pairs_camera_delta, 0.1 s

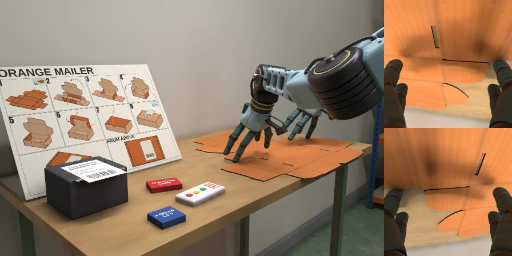R 349 18 1165, -39 85 36, -67 1 -74, 112, tips 18 -66 131, 19 66 131, -19 66 131, -19 -66 131. L 158 55 986, -17 81 57, -76 26 -60, 112, tips 18 66 131, 19 -66 131, -19 -66 131, -19 66 131. Base. Camera 1057, -1 -98 -19

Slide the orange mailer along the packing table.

R: position x=+26 y=+5 z=-23 rotation rx=-0.4 ry=+0.0 rz=-0.2 thumb thumb_x=+0 thumb_y=+0 thumb_z=+0 index index_x=+0 index_y=+0 index_z=+0 middle middle_x=+0 middle_y=+0 middle_z=+0 ring ring_x=+0 ring_y=+0 ring_z=+0 | L: position x=+27 y=+5 z=-23 rotation rx=-0.2 ry=+0.1 rz=-0.4 thumb thumb_x=+0 thumb_y=+0 thumb_z=+0 ring ring_x=+0 ring_y=+0 ring_z=+0 | base forward=+0 left=+0 turn_left=+0.0
